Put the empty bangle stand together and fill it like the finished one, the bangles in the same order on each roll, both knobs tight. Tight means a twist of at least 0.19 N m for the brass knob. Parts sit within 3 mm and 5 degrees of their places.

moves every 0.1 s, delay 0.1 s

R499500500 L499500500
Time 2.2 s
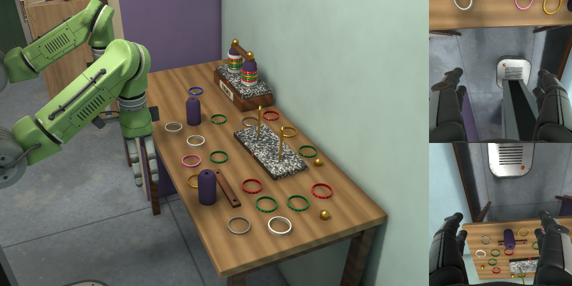C536 R450654447500600500468500595126t518426647i518574647m482574647r482426647e392619405 L420654513500600500532500405126t518574647i518426647m482426647r482574647e351618494

B502501499
B509504496
B518508492
B527512488
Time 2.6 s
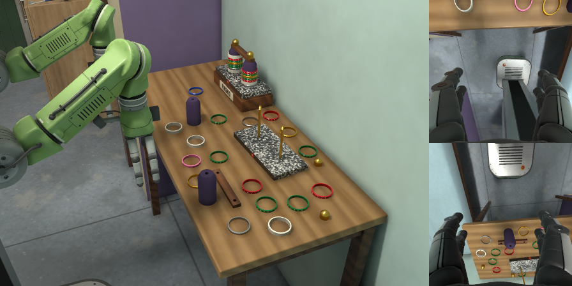C536 R451654447500600500469500595126t518426647i518574647m482574647r482426647e393619406 L422654514500600500531500405126t518574647i518426647m482426647r482574647e352618496

B536515484
R504501503 B543518480
L503501502 B549520478
B553522476
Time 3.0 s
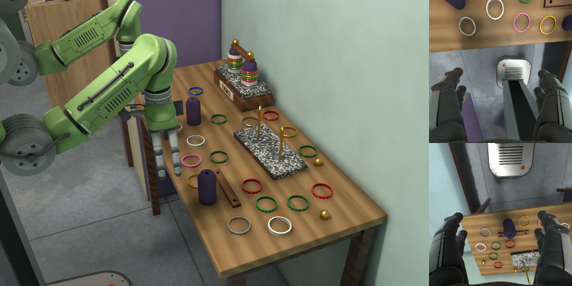C536 R466654455500600500474500596126t518426647i518574647m482574647r482426647e404619415 L440654523500600500526500404126t518574647i518426647m482426647r482574647e367618506

B556523475
B558524473
B560525473
B559525473
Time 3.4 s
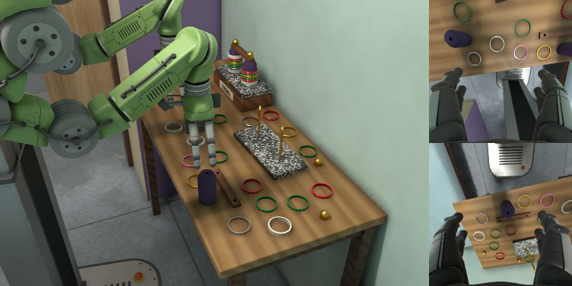C536 R487654463500600500482500598126t518426647i518574647m482574647r482426647e421619428 L467654533500600500518500402126t518574647i518426647m482426647r482574647e392618522

B557524474
B553522476
B548520478
B542518481
